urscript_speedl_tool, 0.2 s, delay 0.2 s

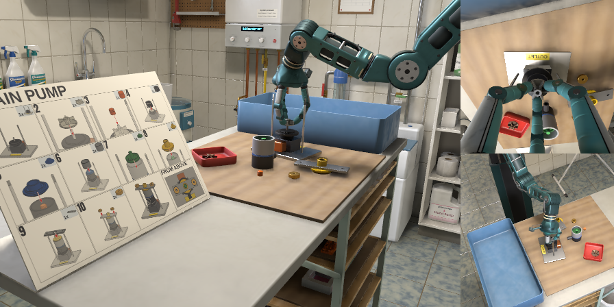R 170 262 1233, 0 100 0, 32 0 -95, 26, tips 0 -18 153, 19 11 154, -19 11 154. Base. Camera 371, 1 29 96, 100 -2 0

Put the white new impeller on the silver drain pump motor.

speedl(in_tool([0.000, 0.000, 0.020, 0.00, 0.00, 0.00]), a=5)
rq_move(236)
set_thumb([0.000, 0.000, 0.000])
set_index([0.000, 0.000, 0.000])
set_middle([0.000, 0.000, 0.000])
set_base([0.000, 0.000, 0.00])
